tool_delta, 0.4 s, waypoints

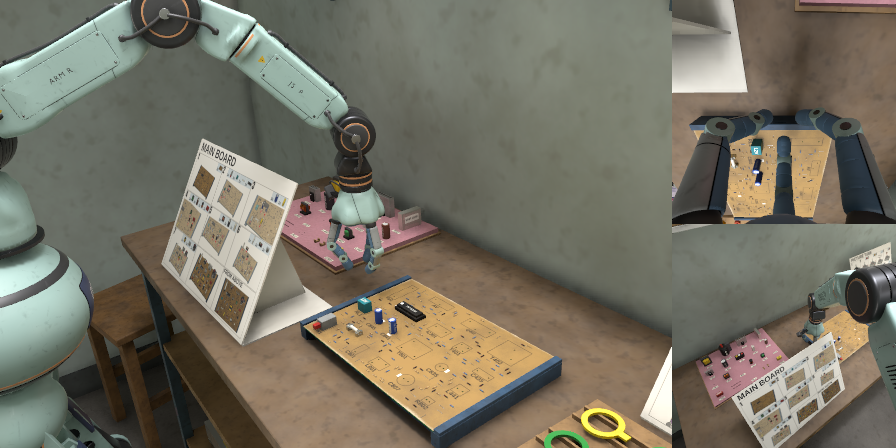R -3 541 1053, -1 100 1, 100 1 6, 32, tips 0 -23 147, 21 12 146, -21 12 147. Base. Camera 626, -4 40 92, 100 9 0

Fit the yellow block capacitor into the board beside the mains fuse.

R650470512498499501500i501500500m500500500 B500500500
